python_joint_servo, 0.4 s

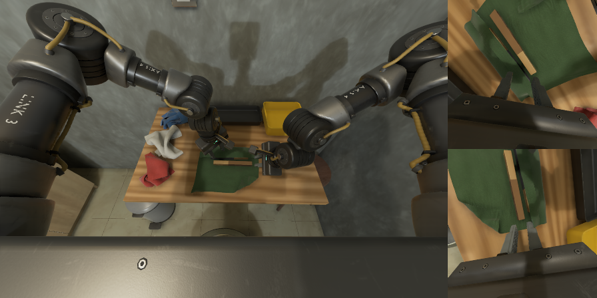R joints 102 23 -127 138 -50 -43 101, 428 -135 79, 41 25 -88, 91 -2 42, 20. L joints 103 7 -119 108 -52 -3 49, 472 27 81, 10 -16 -98, -62 76 -18, 40. Torso joints 717. Base. Head 0 55. Camera 122 0 602, 57 0 -82, 0 -100 0
right.servo_j([1.781, 0.393, -2.216, 2.404, -0.876, -0.746, 1.757])
right.gripper.move(0.020)
left.servo_j([1.804, 0.114, -2.077, 1.893, -0.909, -0.049, 0.848])
left.gripper.move(0.040)
torso.move(0.717)
base.move(0.000, 0.000, 0.000)
head.move(0.001, 0.961)

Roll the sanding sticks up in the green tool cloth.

right.servo_j([1.780, 0.394, -2.216, 2.404, -0.875, -0.747, 1.755])
left.servo_j([1.826, -0.027, -2.111, 1.685, -0.946, 0.156, 0.525])
